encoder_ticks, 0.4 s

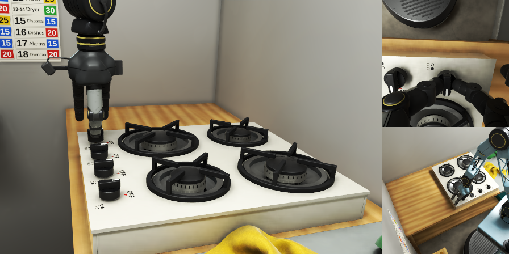R joints 5 24 9 144 -6 11 -61, 449 34 105, 3 4 -100, 34 94 5, 12, tips 0 -14 175, 30 94 176, 0 21 179, -30 95 176. Torso joints 589. Camera 110 -737 365, 60 74 -30, 78 -62 4
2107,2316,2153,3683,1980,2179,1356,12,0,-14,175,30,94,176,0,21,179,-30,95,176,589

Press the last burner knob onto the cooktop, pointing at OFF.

2104,2318,2151,3683,1979,2175,1357,0,0,21,154,30,94,176,0,-34,142,-30,95,176,589
